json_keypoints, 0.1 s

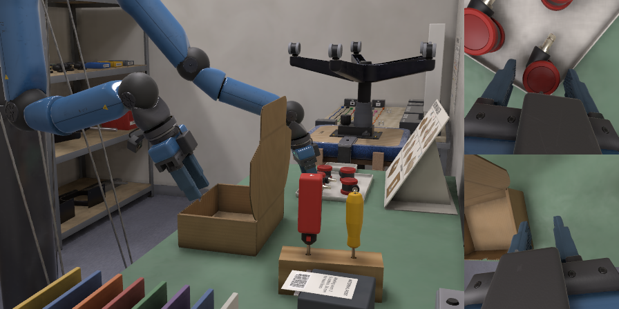R 494 -244 180, 43 23 -88, -1 -97 -26, 35. L 637 359 40, 28 13 -95, 40 -91 0, 72. Base. Camera 874 -1248 486, -28 93 -22, 96 29 0
{"right": {"points": [443.3, -271.7, 284.8, 494.5, -217.6, 186.8, 494.0, -270.8, 172.6]}, "left": {"points": [603.3, 344.1, 154.7, 655.4, 317.3, 40.3, 618.2, 401.5, 40.7]}, "base": [0.0, 0.0, 0.000]}

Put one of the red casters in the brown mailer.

{"right": {"points": [443.4, -271.9, 284.6, 494.6, -217.8, 186.6, 494.1, -270.9, 172.4]}, "left": {"points": [602.8, 343.3, 152.2, 654.9, 316.5, 37.8, 617.8, 400.8, 38.2]}, "base": [-0.1, 0.0, 0.000]}
